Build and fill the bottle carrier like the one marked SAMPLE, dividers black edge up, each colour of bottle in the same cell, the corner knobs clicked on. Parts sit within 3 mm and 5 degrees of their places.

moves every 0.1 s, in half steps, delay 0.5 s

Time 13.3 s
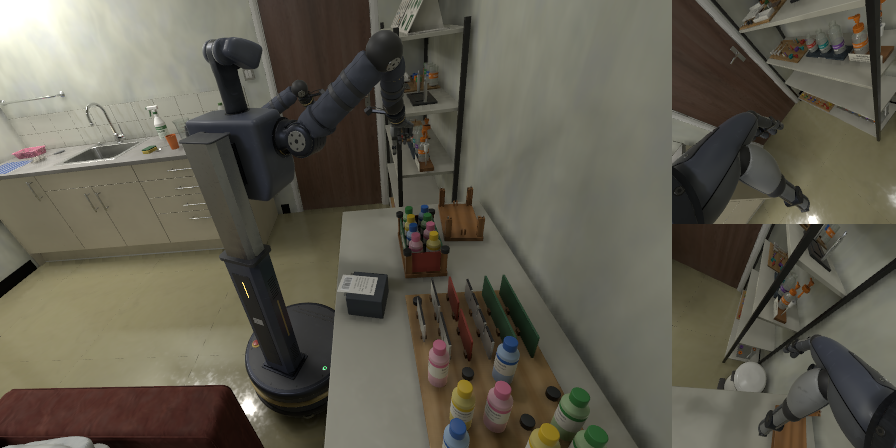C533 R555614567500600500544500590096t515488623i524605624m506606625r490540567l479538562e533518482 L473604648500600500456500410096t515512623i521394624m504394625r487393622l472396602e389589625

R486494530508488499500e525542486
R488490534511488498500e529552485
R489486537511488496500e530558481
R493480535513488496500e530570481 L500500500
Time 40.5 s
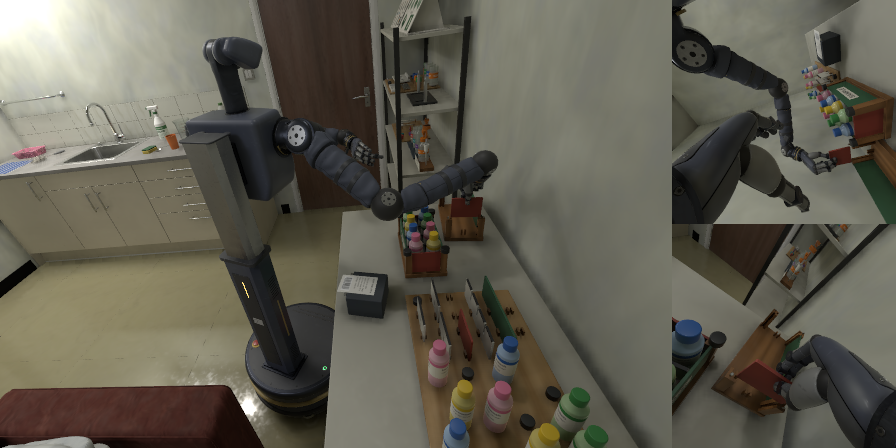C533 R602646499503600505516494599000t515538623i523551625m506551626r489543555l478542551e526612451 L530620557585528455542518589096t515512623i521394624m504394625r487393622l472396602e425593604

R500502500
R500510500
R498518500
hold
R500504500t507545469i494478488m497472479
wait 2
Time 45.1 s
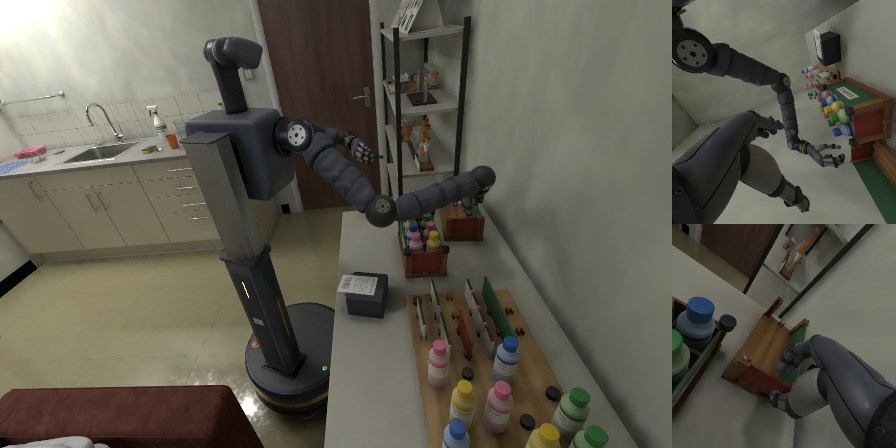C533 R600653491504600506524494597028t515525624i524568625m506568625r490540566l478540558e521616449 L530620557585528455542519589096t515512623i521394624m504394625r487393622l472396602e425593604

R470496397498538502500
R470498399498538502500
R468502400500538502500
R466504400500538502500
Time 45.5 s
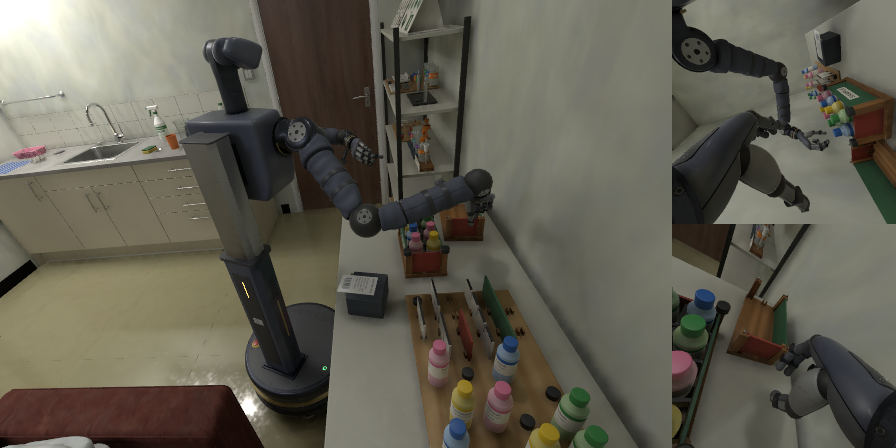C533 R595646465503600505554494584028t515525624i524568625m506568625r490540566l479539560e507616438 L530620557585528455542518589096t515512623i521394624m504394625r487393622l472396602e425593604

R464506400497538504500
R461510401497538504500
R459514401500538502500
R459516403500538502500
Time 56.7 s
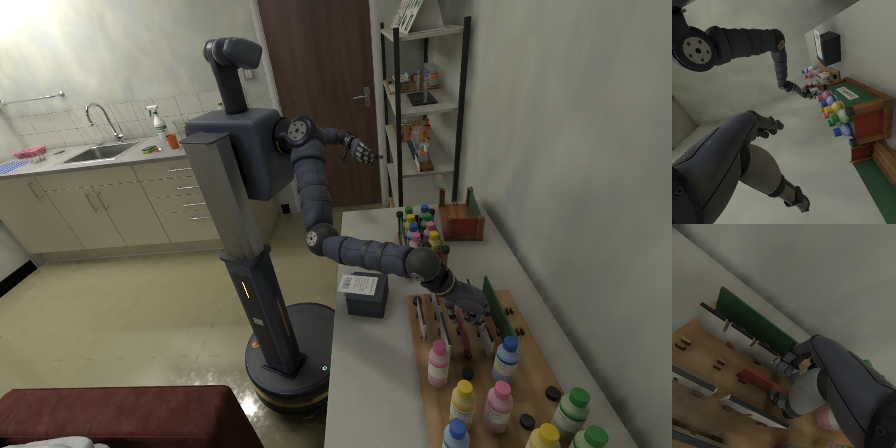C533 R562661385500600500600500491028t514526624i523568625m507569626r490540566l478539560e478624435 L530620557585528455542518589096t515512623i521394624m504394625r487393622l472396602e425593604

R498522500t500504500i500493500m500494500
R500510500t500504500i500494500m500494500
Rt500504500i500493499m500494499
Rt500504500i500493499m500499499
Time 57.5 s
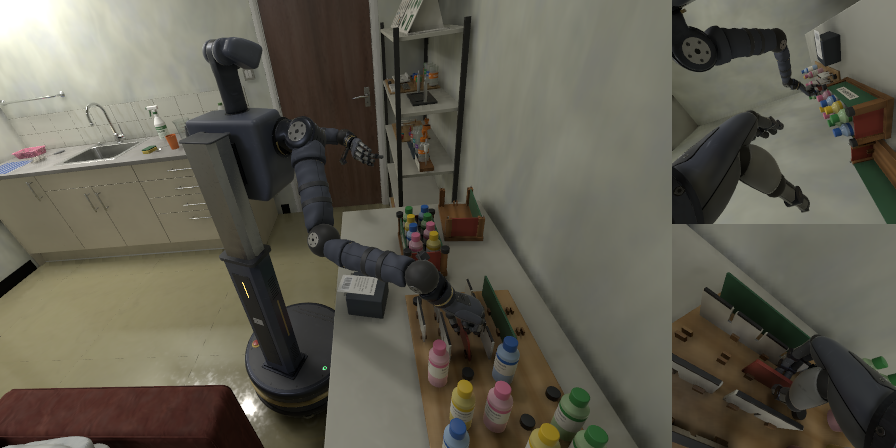C533 R562669385501600500600499493008t515534624i524558626m507557626r490540566l478539560e478626437 L530620556585528455542518589096t515512623i521394624m504394625r487393622l472396602e425593604

Rt506539476i494476488m498479488r500500497
Rt508547466i492470483m497475483l501501497
R498498500i492471484r500500497
R498476502i492471484m498476484r500500497l501500498
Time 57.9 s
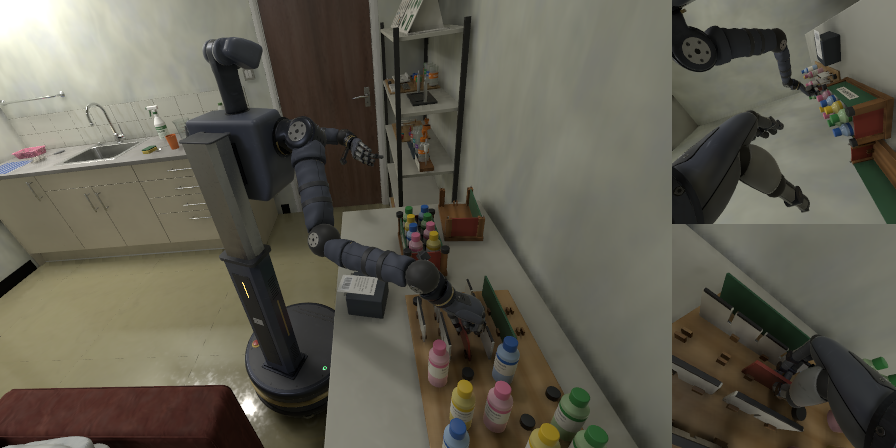C533 R562669385501600500600499493003t515538625i524556626m507557625r490540566l478539560e478626437 L530620557585528455542518589096t515512623i521394624m504394625r487393622l472396602e425593604

R499446504l500500498
R509424520r500500497l500500498 L498498500
R519414542500498502500
R531420565500494502500t508544468i492470483m498475484r500501497l500501498e511494496
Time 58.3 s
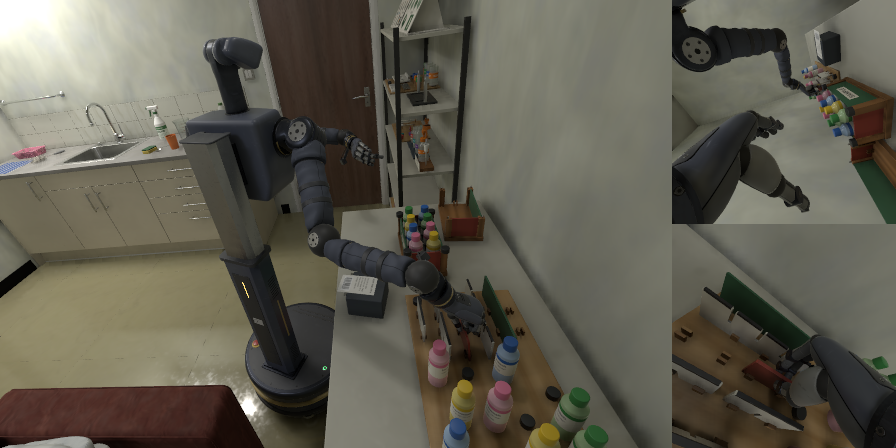C533 R562669385501600500600499493000t515541623i524554626m507555624r490540563l479540557e478626437 L530620556585528455542518589096t515512623i521394624m504394625r487393622l472396602e425593604

R540434579502492500500
R544450590502492498500
R544462594500490500500m498474483r500501498l500501498
R543472597500488500500
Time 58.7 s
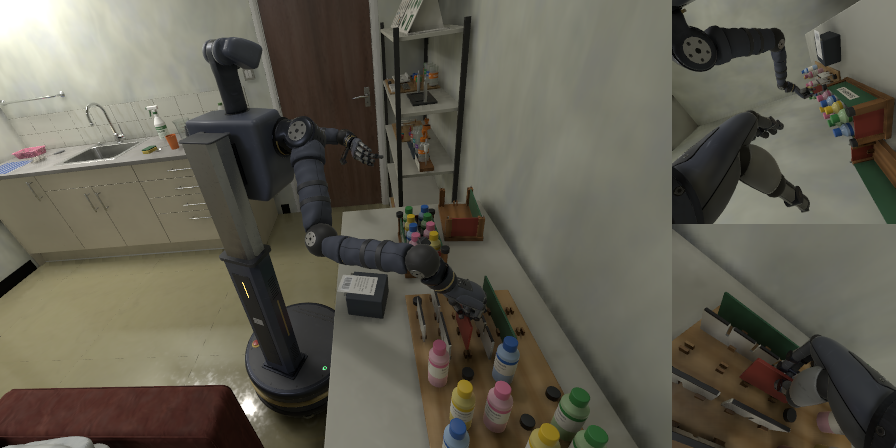C533 R563657388501600500600499493000t515542623i524555626m506555625r490540560l479540555e477624435 L530620556585528455542518589096t515512623i521394624m504394625r487393622l472396602e425593604

R543480599502488500500
R543486599502486500500
R540490601502484498500r500502499
R540492603500482498500
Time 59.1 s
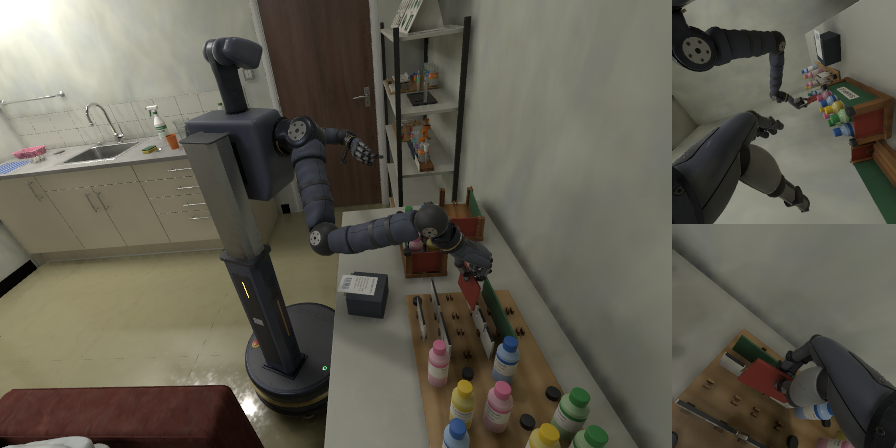C533 R572643409500600499600500500000t515542623i525554626m506555625r490541558l478541553e481624435 L530620556585528455542518589096t515512623i521394624m504394625r487393622l472396602e425593604

R538494603500482500500
R536496602502480500500
R536498604502478498500
R534500604502476498500
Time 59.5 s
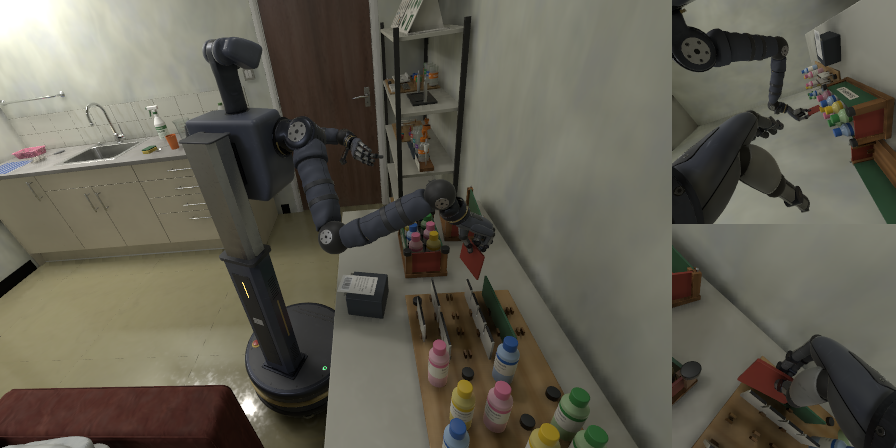C533 R582639431501600500599499511000t515542623i525554626m506555625r490542556l478542551e488626438 L530620556585528455542518589096t515512623i521394624m504394625r487393622l472396602e425593604

R534498604500476500500
R531498605500474500500
R531498605502472498500
R529498605502472498500
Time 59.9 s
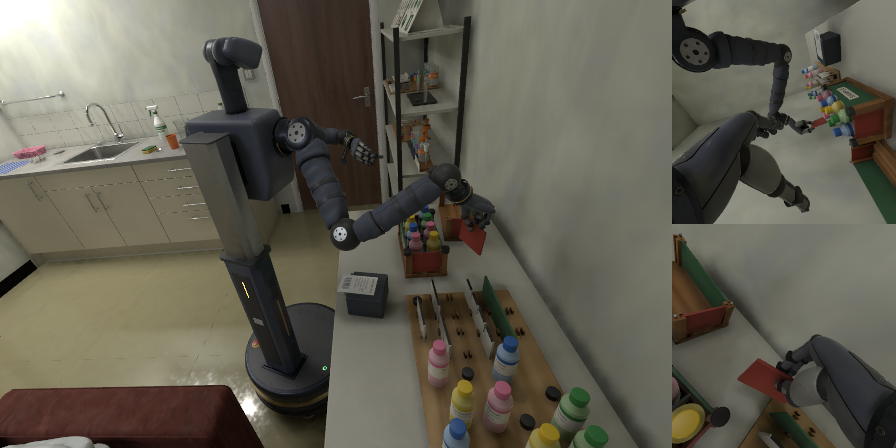C533 R590639454501600500597499526000t515542623i525554626m506555625r490543556l478542551e497627442 L530620556585528455542518589096t515512623i521394624m504394625r487393622l472396602e425593604

R527498605500470498500
R525498606502468498500
R525498606502468498500
R523498606502466498500t509543469i491470482m498474482
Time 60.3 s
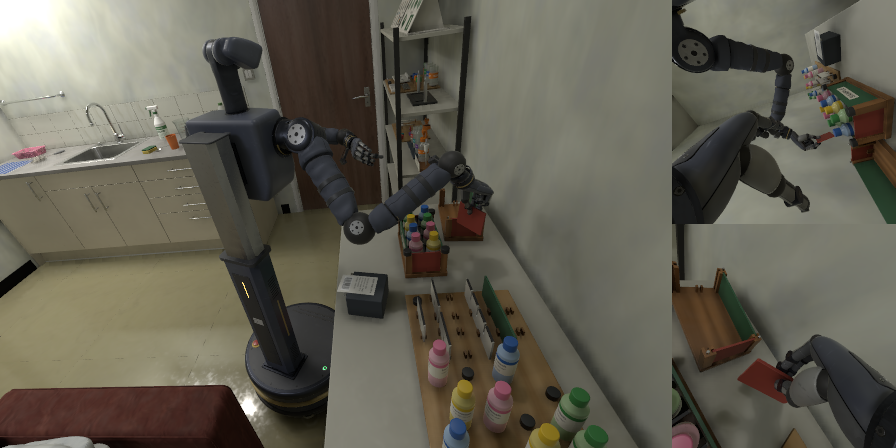C533 R596639474500600501591499542000t515542623i525554626m506555625r490543556l478542551e504626445 L530620556585528455542518589096t515512623i521394624m504394625r487393622l472396602e425593604

R523500608502464498500
R521500608502464498500
R519500605502462498500
R518502603502462498500
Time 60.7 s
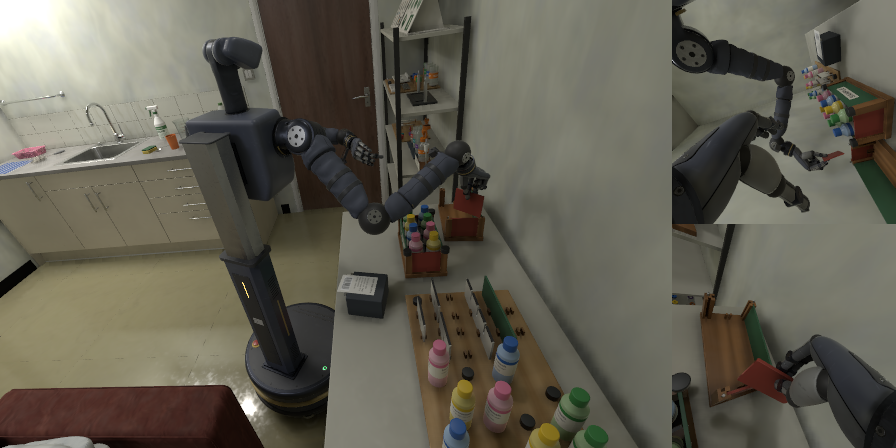C533 R603639501501600501577498564000t515542623i525554626m506555625r490543556l478542551e519621453 L530620556585528455542518589096t515512623i521394624m504394625r487393622l472396602e425593604

R516504601502462498500
R515506596502462498500
R515510592502462498500e539482585
R512514579502468498500
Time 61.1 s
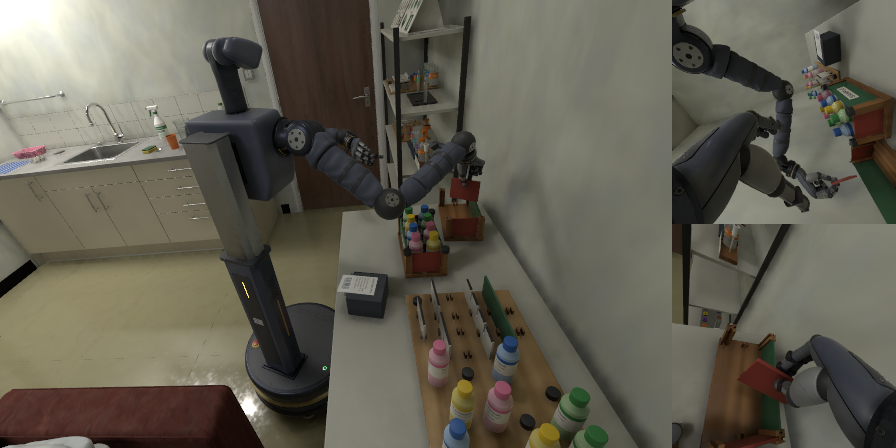C533 R607639525501600502556498583000t515542623i525554626m506555625r490543556l478542551e532615462 L530620556585528455542518589096t515512623i521394624m504394625r487393622l472396602e425593604

R506518564502474498500
R503514539502484498500
R499504514 L498500500
R498500502
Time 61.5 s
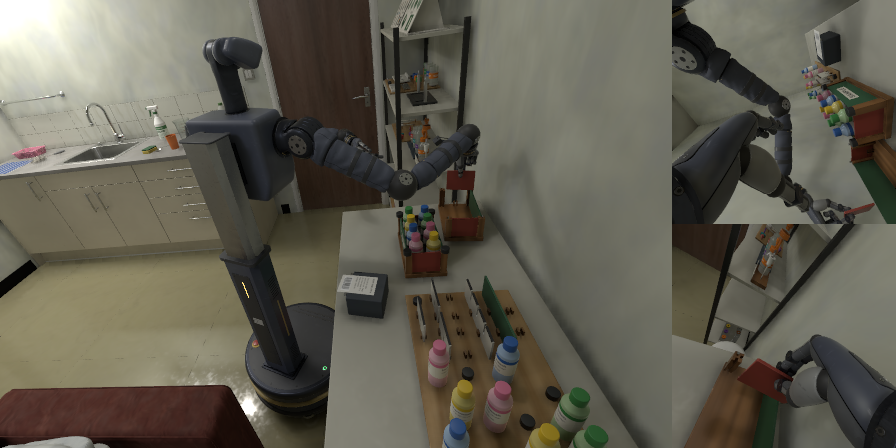C533 R611641546501600503530497595000t515542623i525554626m506555625r490543556l478542551e542608477 L530620556585528455542518589096t515512623i521394624m504394625r487393622l472396602e425593604

hold
hold
R498496500504502501500
R496488497508506499500t509543470i491469481m497473481
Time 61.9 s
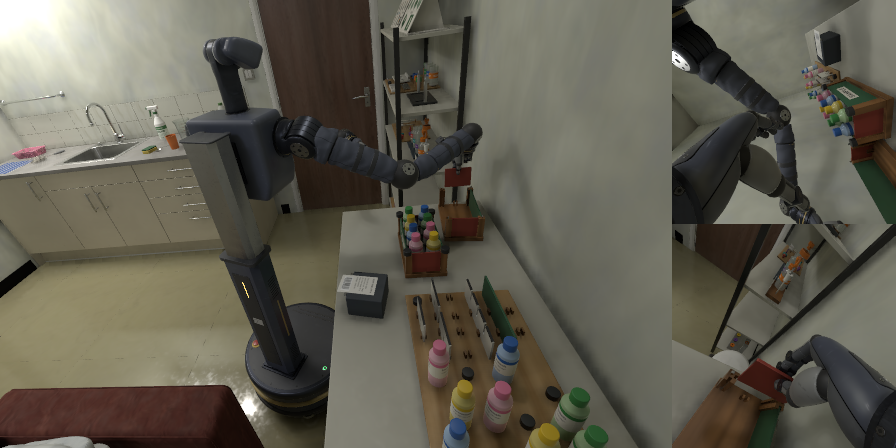C533 R612643555501600504517496598000t515542623i525554626m506555625r490543556l478542551e545608488 L530620557585528455542518589096t515512623i521394624m504394625r487393622l472396602e425593604

R497494495511508498500
R497506493513506498500
R497510495508504499500
hold
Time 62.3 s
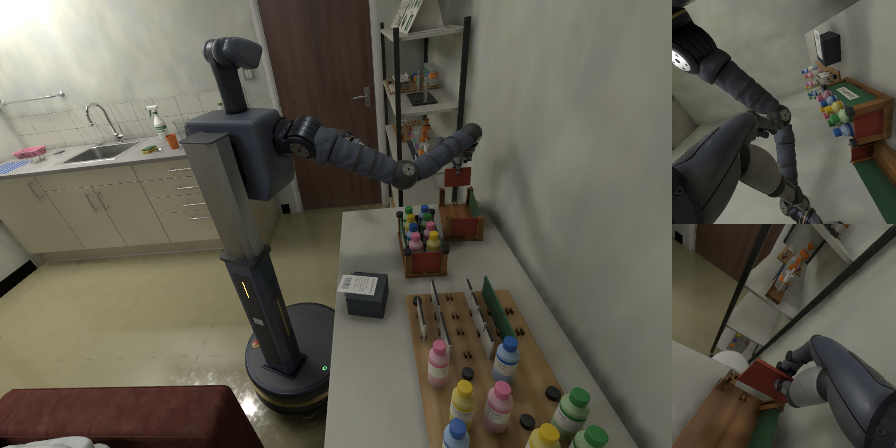C533 R612643555501600504518496598000t515542623i525554626m506555625r490543556l478542551e544608488 L530620557585528455542518589096t515512623i521394624m504394625r487393622l472396602e425593604

hold
hold
R500504500
R500510500500498500500
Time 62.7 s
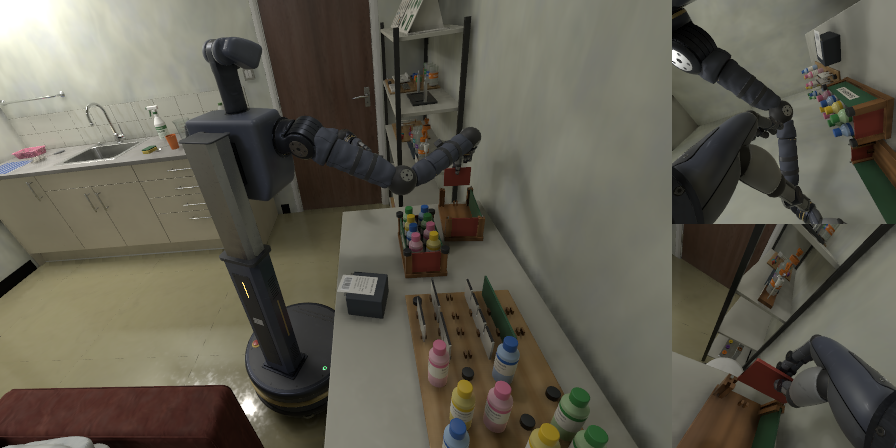C533 R611643554502599513522487597000t515542623i524554626m507555625r490543556l478542551e542611483 L530620556585528455542518589096t515512623i521394624m504394625r487393622l472396602e425593604

R500512500
R498508500
hold
R498500500
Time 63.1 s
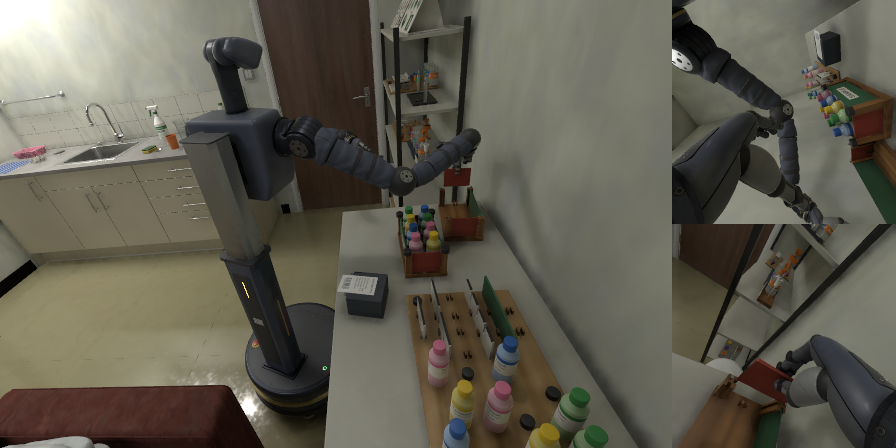C533 R611644554502599513523487597000t515542623i524554626m507555625r490543556l478542551e542611483 L530620557585528455542518589096t515512623i521394624m504394625r487393622l472396602e425593604

hold
hold
R500510500
R500520500
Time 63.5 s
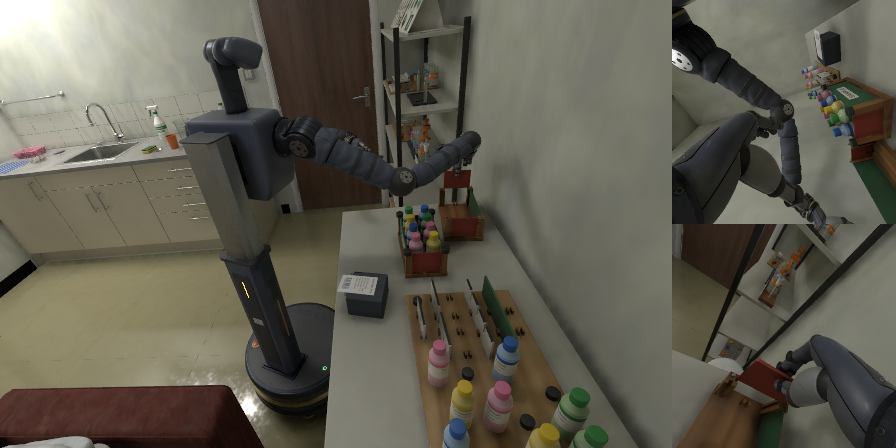C533 R611646554502599513522487597000t515542623i524554626m507555625r490543556l478542551e542612484 L530620557585528455542518589096t515512623i521394624m504394625r487393622l472396602e425593604

hold
R500504500
hold
hold
R500522500
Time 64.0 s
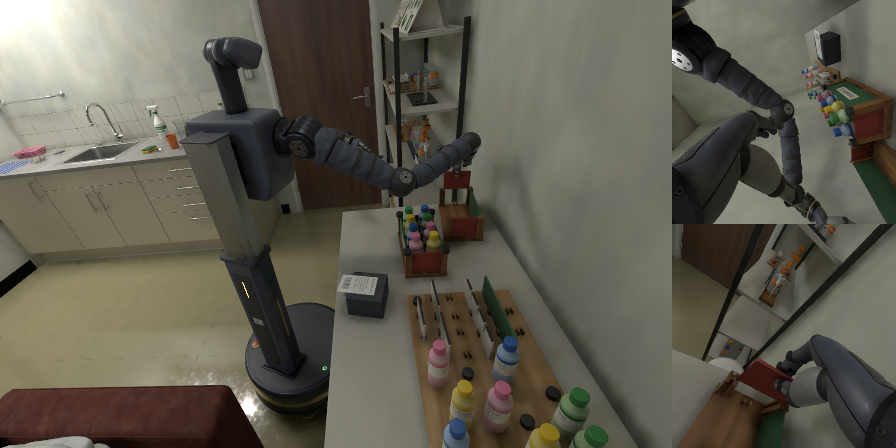C533 R611647554502599513522487597000t515542623i524554626m507555625r490543556l478542551e541612484 L530620557585528455542518589096t515512623i521394624m504394625r487393622l472396602e425593604

R500546500t509543471m497473480
R498562502
R498566502
R500558500
R500542500
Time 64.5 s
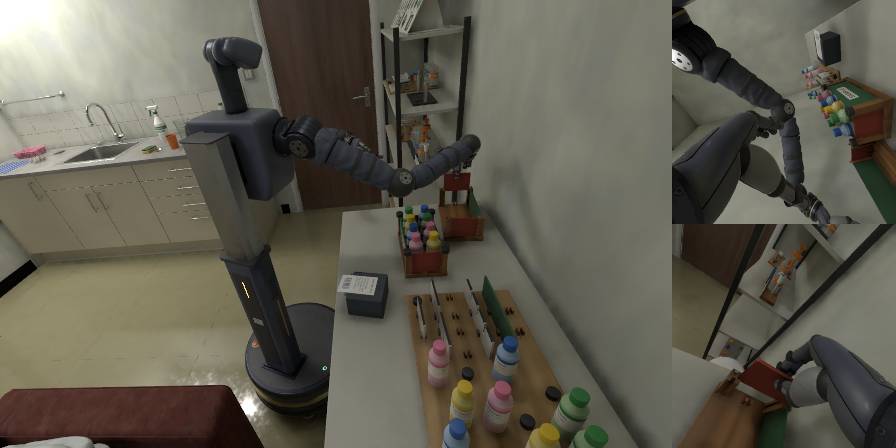C533 R611649554502599513522487597000t515542623i524554626m507555625r490543556l478542551e541613484 L530620557585528455542518589096t515512623i521394624m504394625r487393622l472396602e425593604

R498520500
R498506500
hold
R500500500
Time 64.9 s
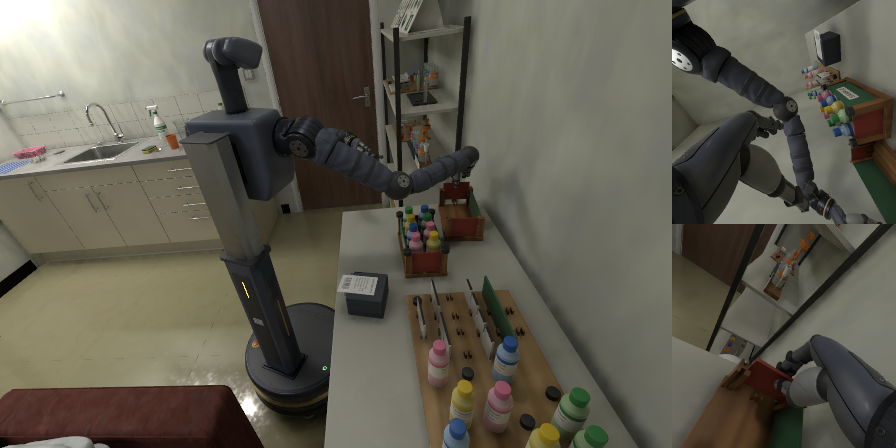C533 R611663554502599513522487597000t516541623i524554626m506555625r490543556l478542551e539617488 L530620557585528455542518589096t515512623i521394624m504394625r487393622l472396602e425593604

Rt506534481i493475487m498479486
Rt502513495i498491496m499492496
Rt500499500i500501500m500501500
Rt500498500i500502500m500502500
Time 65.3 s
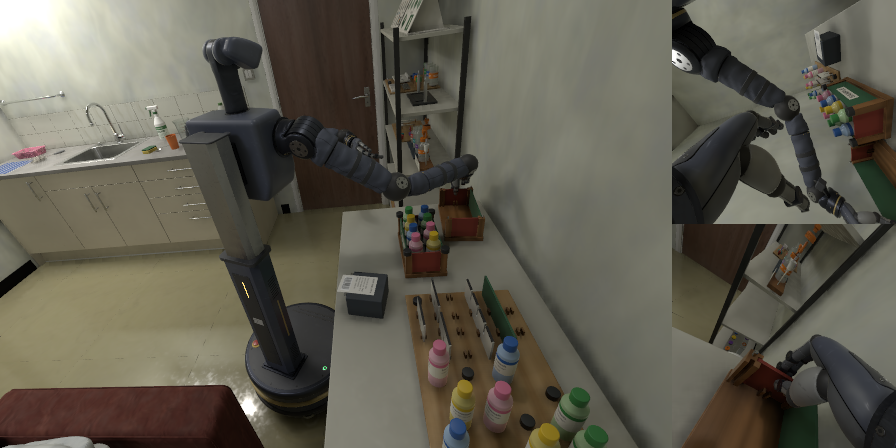C533 R611667554502599513522487597000t515541623i524554626m506555625r490543556l478542551e538618489 L530620557585528455542518589096t515512623i521394624m504394625r487393622l472396602e425593604

Rt500497500i500503500m500503500
Rt500497500i500504500m500504500
Rt500487500i500513499m500512500r500498504l501498502
Rt500488501i499512500m500510500r500499503l501498503
Ri499508500r500498507l501498506
Rr500500504
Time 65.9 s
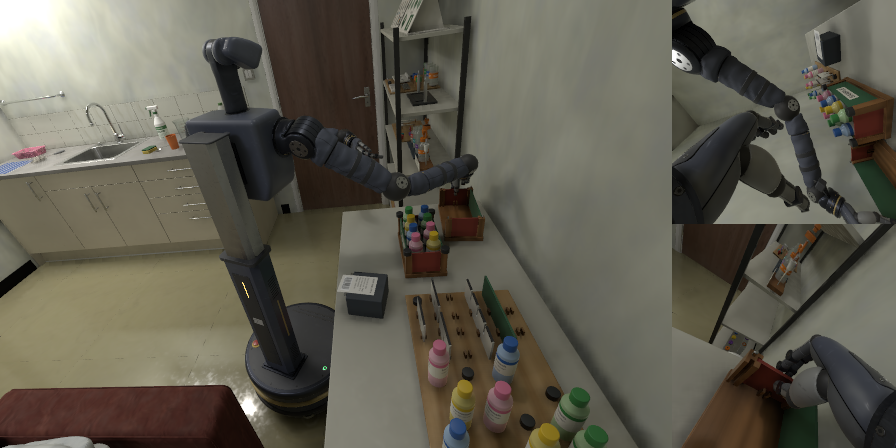C533 R611667554502599513522487597002t515539624i525556626m506557625r490543556l478542551e538618489 L530620557585528455542518589096t515512623i521394624m504394625r487393622l472396602e425593604

Rr500499503
Rr500500502l500500502
R500494500l500500502
R500468500r500500502
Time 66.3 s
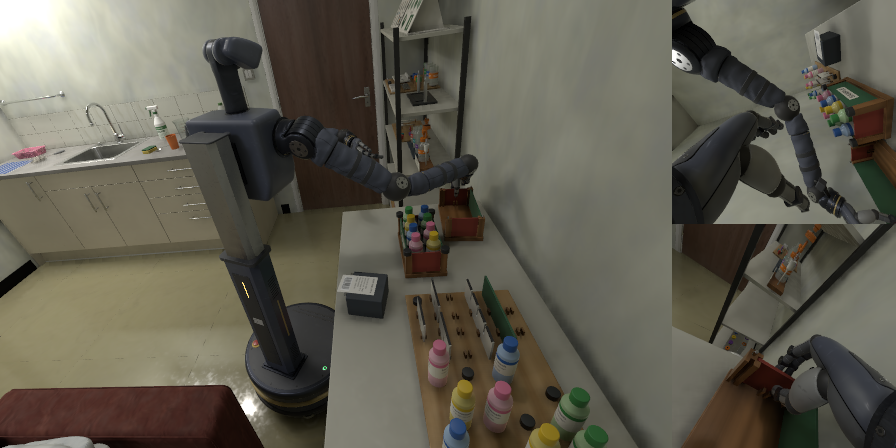C533 R611667554502599513522487597025t515528624i524568626m506567625r490542559l479540553e538618489 L530620557585528455542518589096t515512623i521394624m504394625r487393622l472396602e425593604

R499442492r500500502
R497432463498508500500
R495434430498518500500r500499501
R493444407500522502500
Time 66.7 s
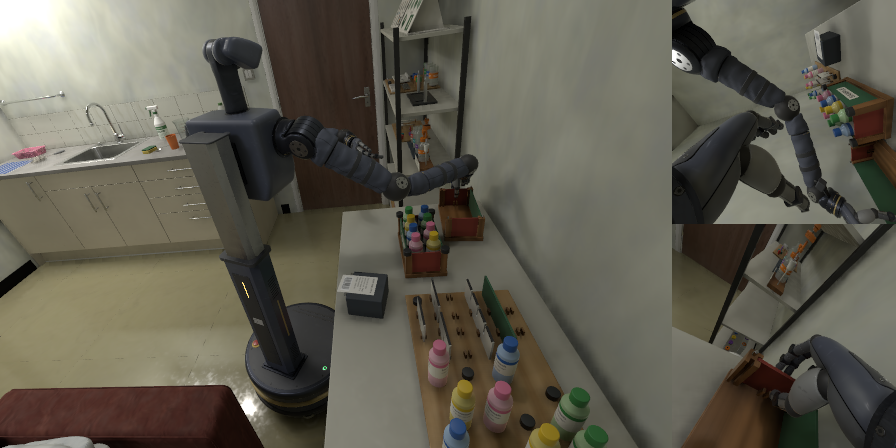C533 R611667554502599513522487597028t515525625i524568626m506568625r490541563l479539558e538618489 L530620557585528455542518589096t515512623i521394624m504394625r487393622l472396602e425593604

R490456399499524504500
R491466397497524504500
R491472397498526502500
R487478396498526502500
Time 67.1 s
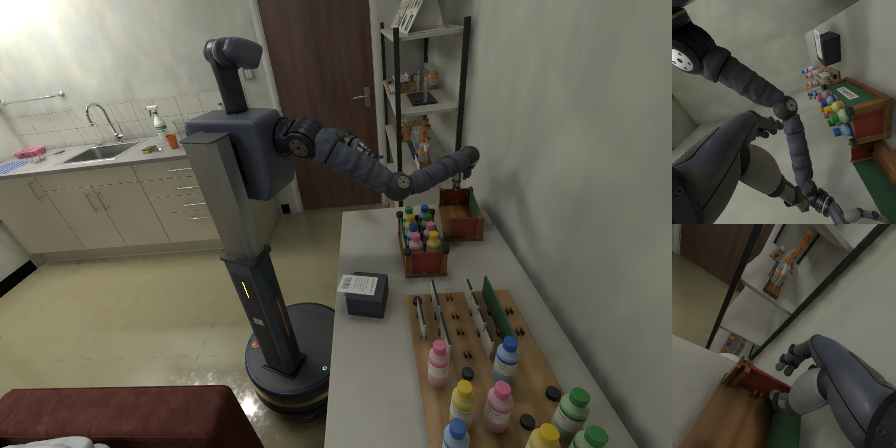C533 R611655549503599512526488596028t515525625i524568626m506568625r490541565l479539559e538615477 L530620557585528455542519589096t515512623i521394624m504394625r487393622l472396602e425593604

R486482392497526504500
R486488390497528504500
R484492389497528504500
R482494389497528504500
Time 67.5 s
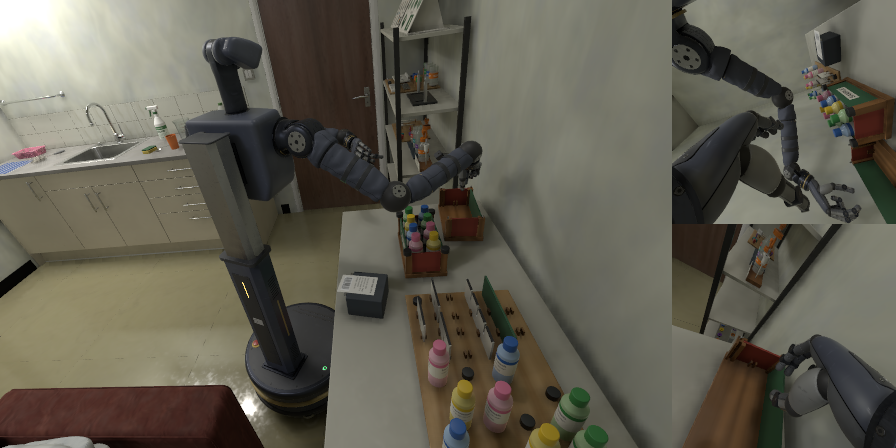C533 R610646529503599511541489590028t515525625i524568626m506568625r490540566l479539559e533614464 L530620556585528455542518589096t515512623i521394624m504394625r487393622l472396602e425593604

R482496391497528504500
R479500392497526504500
R477502394497526504500
R475504394498528502500
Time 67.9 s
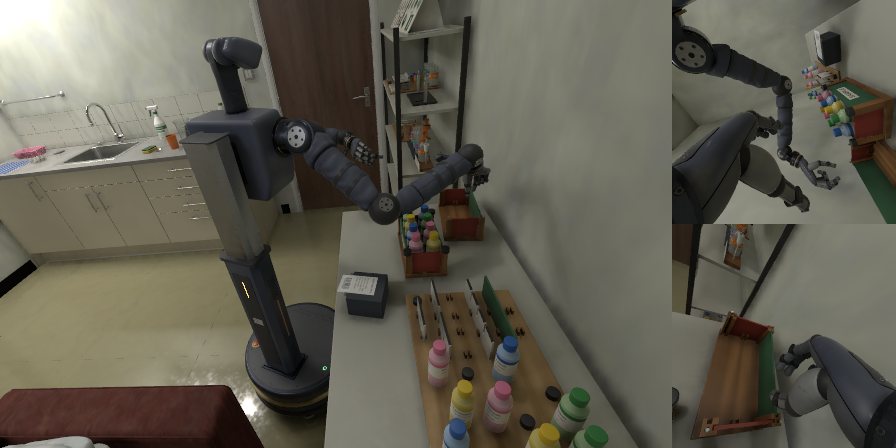C533 R607642506504600509559490580028t515525625i524568626m506568625r490540566l479539559e523617452 L530620557585528455542518589096t515512623i521394624m504394625r487393622l472396602e425593604

R475506394498528502500
R473508393497526504500
R473508393497526504500
R473510395498528502500
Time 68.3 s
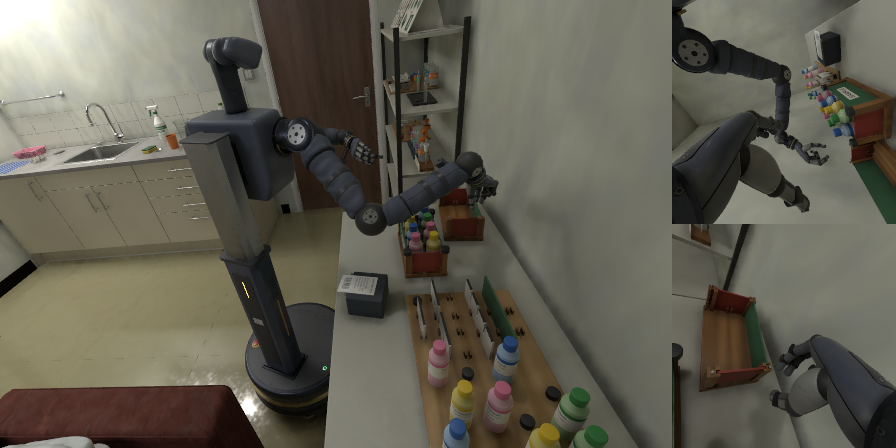C533 R603640482504600507574493566028t515525625i524568626m506568625r490540566l479539559e512620445 L530620557585528455542518589096t515512623i521394624m504394625r487393622l472396602e425593604

R470512397498528502500
R468516396497526504500
R466518396497526504500
R466520398498526502500
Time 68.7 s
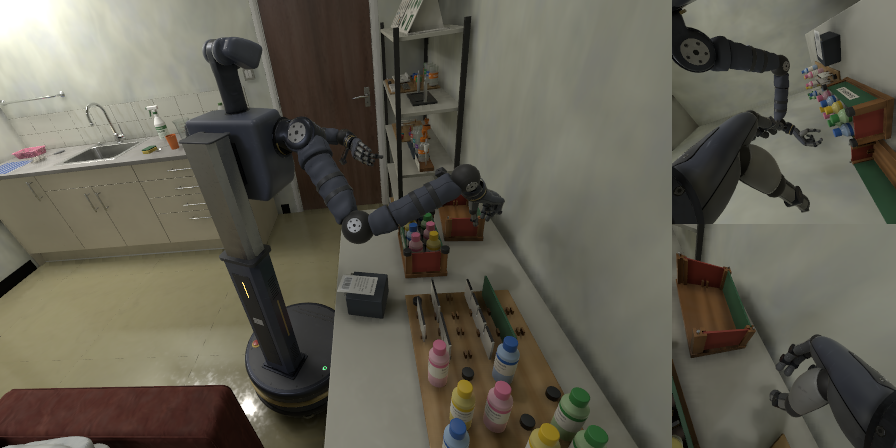C533 R598641458503600505587495550028t515525625i524568626m506568625r490540566l479539559e502621440 L530620557585528455542518589096t515512623i521394624m504394625r487393622l472396602e425593604

R466520400498526502500
R464524400498526502500
R463530402498526502500
R464542408498524502500
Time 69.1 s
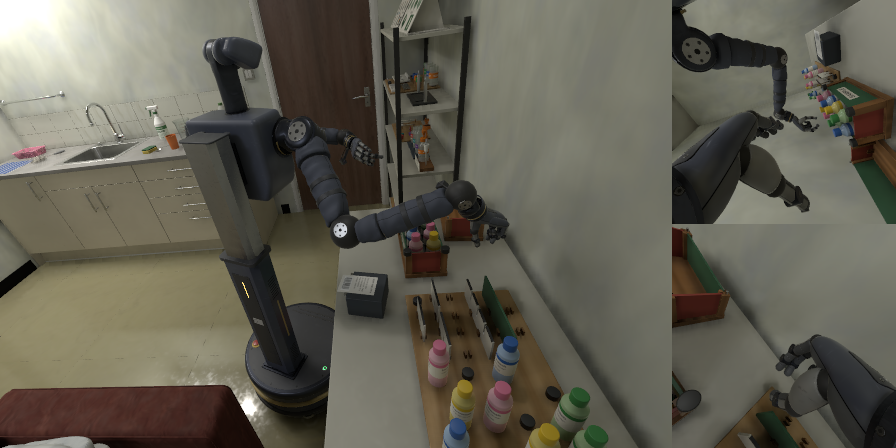C533 R591644435502600503595497530028t515525625i524568626m506568625r490540566l479539559e494621436 L530620557585528455542518589096t515512623i521394624m504394625r487393622l472396602e425593604

R466552418498522502500
R476556443498516502500
R487552469498510502500
R496530487
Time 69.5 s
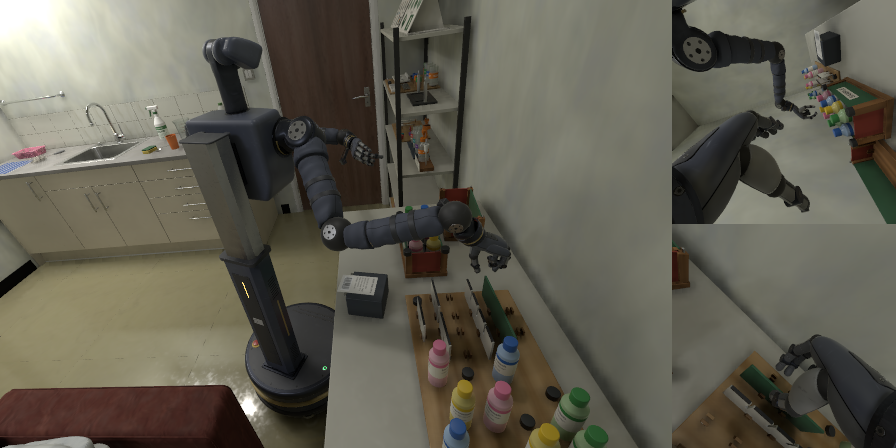C533 R584649412501600502599499511028t515525625i524568626m506568625r490540566l479539559e488620433 L530620557585528455542518589096t515512623i521394624m504394625r487393622l472396602e425593604

R498510498
hold
hold
R498514500t500505500i500494500m500496500
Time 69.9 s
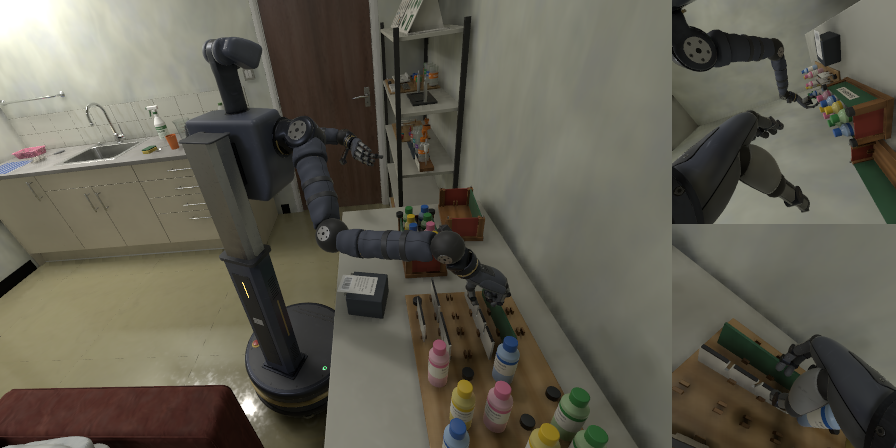C533 R577661394500600501600500494028t515525625i524568626m506568625r490540566l479539559e486621433 L530620556585528455542518589096t515512623i521394624m504394625r487393622l472396602e425593604

R498532498500500498500t500506500i500493500m500495500
R498538500i500493499m500495500
R498532500t500505500i500493499m500495500
R498518500t500505500i500494500m500495500
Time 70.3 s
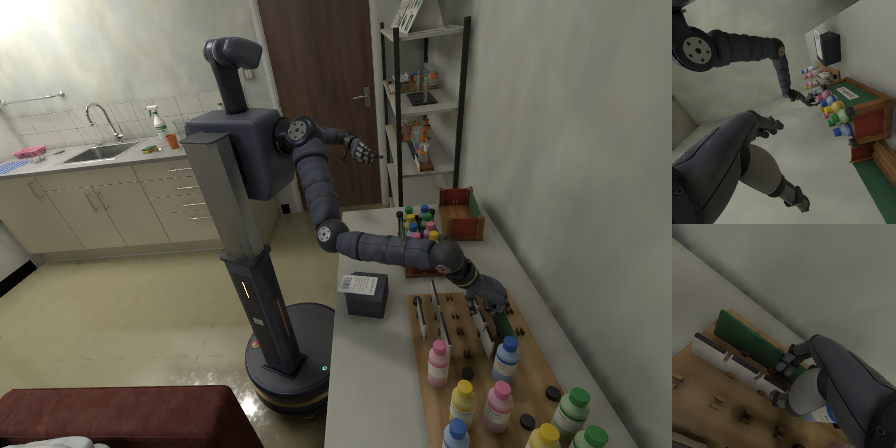C533 R576664393500600500600500493028t515525625i524568626m506568625r490540566l479539559e486621434 L530620557585528455542518589096t515512623i521394624m504394625r487393622l472396602e425593604

Rm500495500
Rt500505500i500495500m500495500
Rt500505500i500494500m500495500
Rt500505500i500494500m500495500
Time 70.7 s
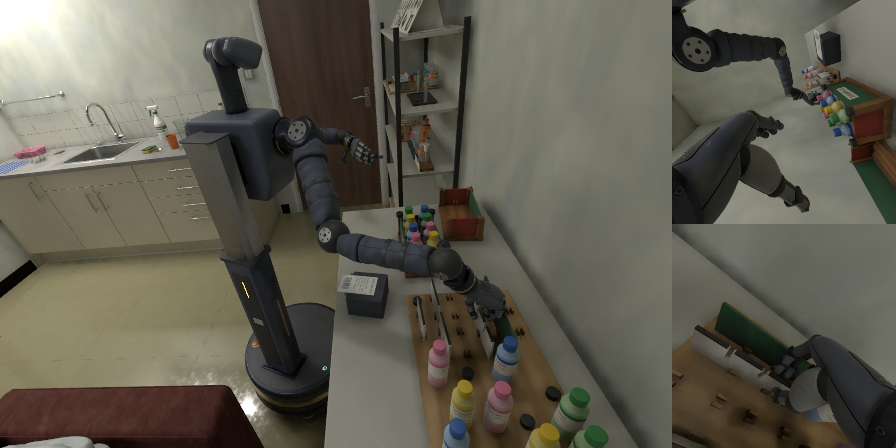C533 R576670393500600500600500493016t515531625i524561625m506563625r490540566l479539559e486623435 L530620557585528455542518589096t515512623i521394624m504394625r487393622l472396602e425593604

Rt500501500i500499500m500495500
Rt500503499i499496499m500499500
Rt502523490i496486494m499491494r500500499l500500499
Rt506543476i494479489m498483489r500500497l500500497
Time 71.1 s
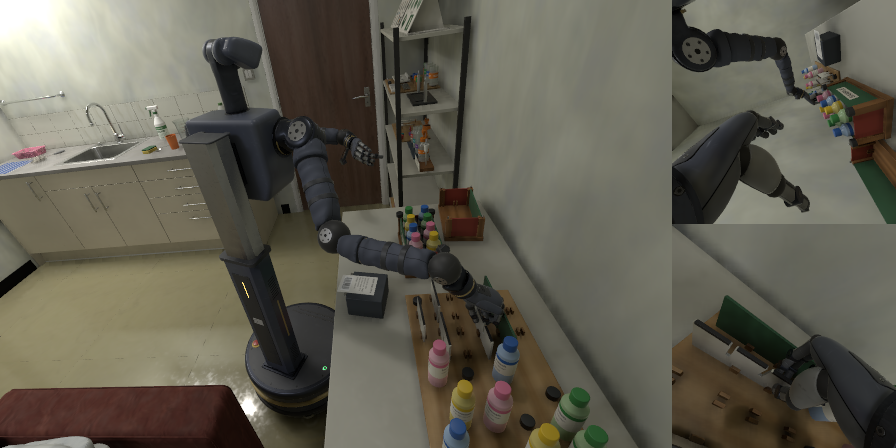C533 R576671392500600500600500493005t515536625i524555626m506557625r490540566l479539559e486624436 L530620557585528455542518589096t515512623i521394624m504394625r487393622l472396602e425593604

Rt509553463i492473484m498477484l501500497
R500496500t509551463m498479485r500500497
R499470504i491471483m497478485r500500497l501501498
R500442510t509550464l501501498
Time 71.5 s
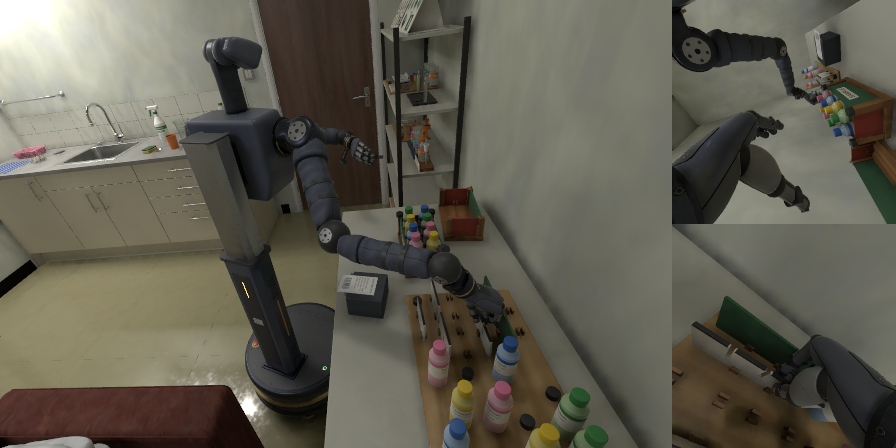C533 R576671393501600500600499493002t515536625i524552626m506554626r490540566l479539559e486624436 L530620557585528455542518589096t515512623i521394624m504394625r487393622l472396602e425593604

R504424531m498477485r500500497l500500498
R512420555500502500500r500500497l500500498
R518432577
R522448590500502500500r499501498l500501498
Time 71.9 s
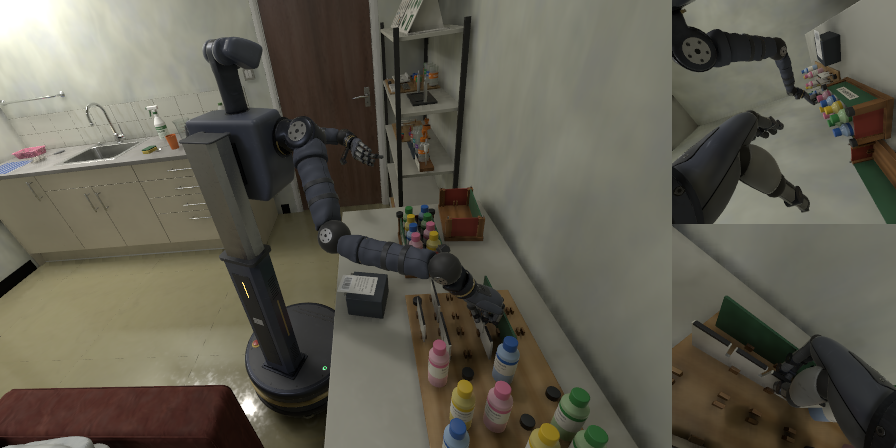C533 R576671393500600500600500493000t515539624i524552626m506552624r491540562l479539556e486623435 L530620556585528455542518589096t515512623i521394624m504394625r487393622l472396602e425593604

R523462596
R524470600502502500500
R524476602502502498500r500501499l500501499
R524482602500502498500
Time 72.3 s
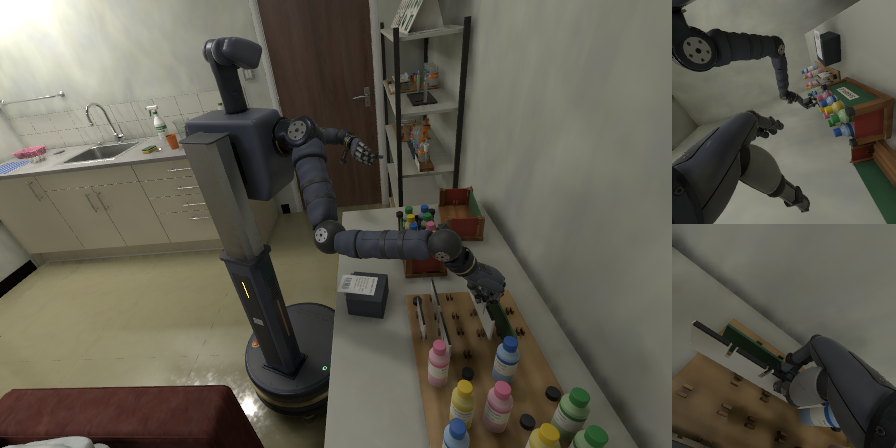C533 R577657399501600500600499492000t515539624i524552626m506553624r491540559l479540554e483622434 L530620556585528455542518589096t515512623i521394624m504394625r487393622l472396602e425593604

R525486604500502500500
R525488604500502500500r500501499
R524492602500502498500
R524492602502502498500
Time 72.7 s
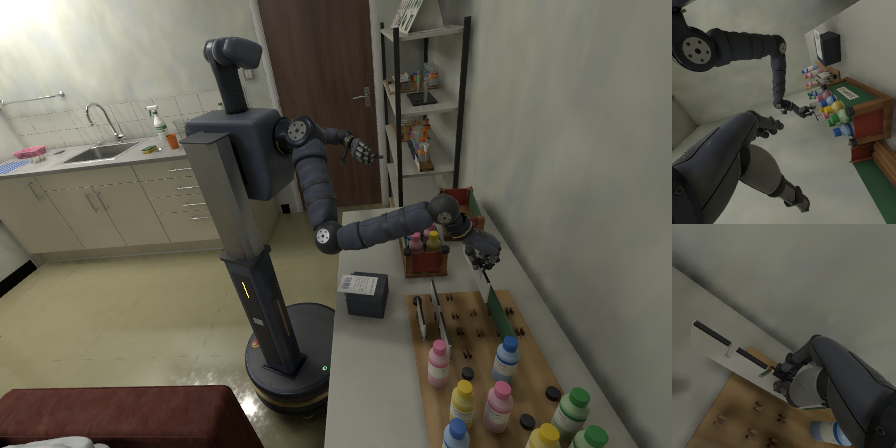C533 R582647420501600500600499491000t515539624i524552626m506553624r490541558l479541552e484624436 L530620557585528455542518589096t515512623i521394624m504394625r487393622l472396602e425593604

R523494604502502500500
R525494604500502500500
R525496604500502500500
R523498604500502498500
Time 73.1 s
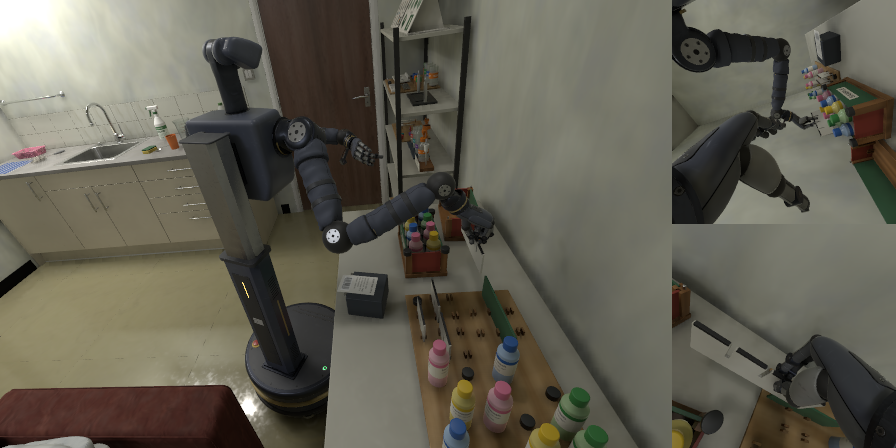C533 R588644446502600499599498489000t515539624i524552626m506553624r490542557l478542551e491628442 L530620557585528455542518589096t515512623i521394624m504394625r487393622l472396602e425593604

R523498604500502498500
R523498604
R523498604500502500500
R525500604500504498500
